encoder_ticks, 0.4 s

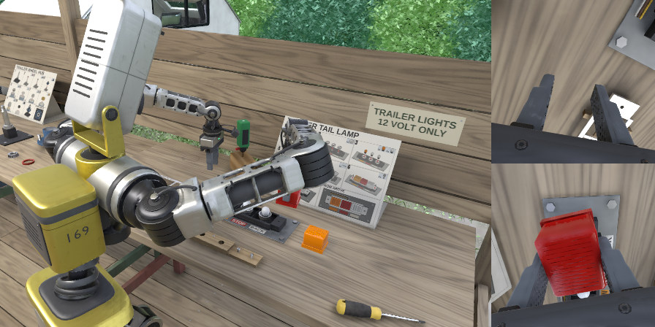R joints 112 35 -114 83 -70 77 -69, 518 -182 959, 3 6 -100, -93 -37 -5, 49. L joints 108 29 -119 76 -69 75 -25, 533 183 917, 0 0 -100, -91 -42 0, 40. Torso joints 365. Base. Camera -264 -707 1514, 66 60 -44, 68 -73 3
3318,2442,748,2997,1253,2929,1267,49,3279,2376,691,2916,1260,2903,1768,40,365,0,0,2048

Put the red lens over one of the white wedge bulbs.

3347,2329,772,3047,1282,2902,1500,39,3278,2376,691,2917,1260,2902,1768,40,365,0,0,2048
